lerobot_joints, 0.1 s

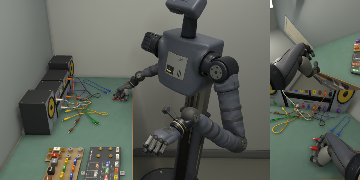R joints -64 0 41 113 76 -22 -2, 113 -462 -4, 41 25 -88, 52 -85 0, 5, tips 19 32 106, 18 62 107, 7 43 74, -10 40 66, -22 39 60. L joints 2 27 -2 134 8 -62 23, 527 260 264, 58 0 -82, -82 0 -58, 9, tips 18 -30 106, 18 -65 108, 7 -43 74, -10 -40 66, -21 -39 59. Torso joints 833. Base. Camera 1036 760 929, -57 -66 -48, -76 64 2
{"right_j1.pos": -64.0, "right_j2.pos": -0.3, "right_j3.pos": 40.9, "right_j4.pos": 112.7, "right_j5.pos": 75.6, "right_j6.pos": -21.8, "right_j7.pos": -1.9, "right_grip.pos": 6, "right_thumb_x.pos": 18.5, "right_thumb_y.pos": 32.4, "right_thumb_z.pos": 106.1, "right_index_x.pos": 18.0, "right_index_y.pos": 62.3, "right_index_z.pos": 107.2, "right_middle_x.pos": 6.5, "right_middle_y.pos": 43.5, "right_middle_z.pos": 74.3, "right_ring_x.pos": -9.9, "right_ring_y.pos": 40.3, "right_ring_z.pos": 65.6, "right_little_x.pos": -21.7, "right_little_y.pos": 38.8, "right_little_z.pos": 59.8, "left_j1.pos": 2.1, "left_j2.pos": 27.3, "left_j3.pos": -2.4, "left_j4.pos": 134.2, "left_j5.pos": 7.6, "left_j6.pos": -62.2, "left_j7.pos": 23.2, "left_grip.pos": 10, "left_thumb_x.pos": 17.6, "left_thumb_y.pos": -29.7, "left_thumb_z.pos": 106.2, "left_index_x.pos": 17.5, "left_index_y.pos": -64.7, "left_index_z.pos": 107.6, "left_middle_x.pos": 6.5, "left_middle_y.pos": -43.5, "left_middle_z.pos": 74.1, "left_ring_x.pos": -9.7, "left_ring_y.pos": -40.1, "left_ring_z.pos": 66.1, "left_little_x.pos": -21.0, "left_little_y.pos": -38.6, "left_little_z.pos": 59.2, "t1.pos": 832.6, "forward.pos": 0.0, "left.pos": 0.0, "turn_left.pos": 0.0}

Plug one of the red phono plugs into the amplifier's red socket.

{"right_j1.pos": -63.6, "right_j2.pos": -0.1, "right_j3.pos": 40.8, "right_j4.pos": 112.2, "right_j5.pos": 75.5, "right_j6.pos": -21.8, "right_j7.pos": -1.8, "right_grip.pos": 6, "right_thumb_x.pos": 17.5, "right_thumb_y.pos": 31.4, "right_thumb_z.pos": 106.1, "right_index_x.pos": 18.0, "right_index_y.pos": 62.3, "right_index_z.pos": 108.1, "right_middle_x.pos": 6.5, "right_middle_y.pos": 43.7, "right_middle_z.pos": 73.8, "right_ring_x.pos": -9.9, "right_ring_y.pos": 40.3, "right_ring_z.pos": 65.7, "right_little_x.pos": -21.6, "right_little_y.pos": 38.8, "right_little_z.pos": 59.8, "left_j1.pos": 2.3, "left_j2.pos": 27.2, "left_j3.pos": -2.7, "left_j4.pos": 134.2, "left_j5.pos": 7.4, "left_j6.pos": -62.4, "left_j7.pos": 23.2, "left_grip.pos": 10, "left_thumb_x.pos": 17.6, "left_thumb_y.pos": -29.7, "left_thumb_z.pos": 106.2, "left_index_x.pos": 17.3, "left_index_y.pos": -64.4, "left_index_z.pos": 107.5, "left_middle_x.pos": 6.5, "left_middle_y.pos": -43.6, "left_middle_z.pos": 74.3, "left_ring_x.pos": -9.7, "left_ring_y.pos": -40.2, "left_ring_z.pos": 65.5, "left_little_x.pos": -21.2, "left_little_y.pos": -38.8, "left_little_z.pos": 58.8, "t1.pos": 832.3, "forward.pos": 0.0, "left.pos": 0.0, "turn_left.pos": 0.0}
